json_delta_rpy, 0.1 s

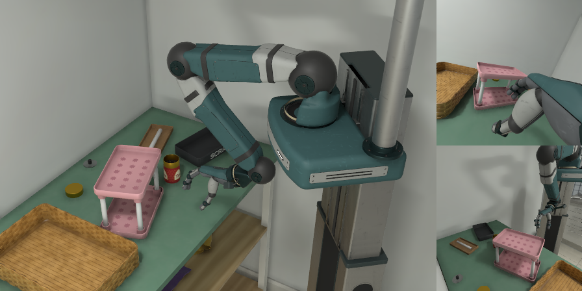R 325 -155 167, 54 1 -84, 44 -86 28, 68, tips 15 5 124, 21 88 126, 4 89 125. Base. Camera 495 1220 1289, -14 -81 -56, -99 17 0

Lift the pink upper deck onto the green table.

{"arm": {"position": {"x": 4.4, "y": -6.3, "z": 3.7}, "rotation": {"roll": 6.7, "pitch": -2.0, "yaw": -5.3}, "grip": 0.49, "thumb": {"thumb_x": 0.0, "thumb_y": 3.9, "thumb_z": 0.0}, "index": {"index_x": 0.0, "index_y": -3.1, "index_z": 0.0}, "middle": {"middle_x": 0.0, "middle_y": -4.1, "middle_z": 0.0}}}
